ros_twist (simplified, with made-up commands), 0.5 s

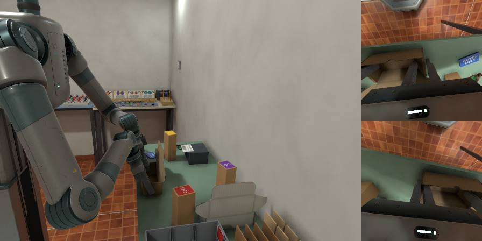R 446 -61 27, 37 1 -93, -4 100 0, 7. L 442 112 42, 31 2 -95, -5 100 1, 30. Base. Camera 381 -886 619, 21 93 -31, 98 -21 3

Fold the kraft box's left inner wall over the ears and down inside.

right_twist: {linear: {x: 0.000, y: -0.001, z: 0.000}, angular: {x: 0.00, y: 0.00, z: 0.00}}
right_gripper: {position: 0.000}
left_twist: {linear: {x: 0.000, y: 0.009, z: -0.012}, angular: {x: 0.19, y: 0.01, z: 0.06}}
left_gripper: {position: 0.021}
cmd_vel: {linear: {x: 0.000, y: 0.000}, angular: {z: 0.000}}
